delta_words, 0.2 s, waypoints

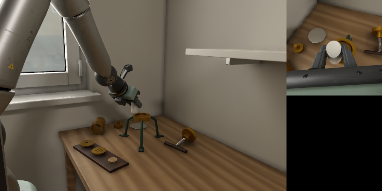R -29 245 923, 43 63 65, 83 0 -56, 32. Base. Camera 411, 0 22 98, 100 -2 0

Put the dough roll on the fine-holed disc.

R right 10 down 3 away 3 close 1 B500500500
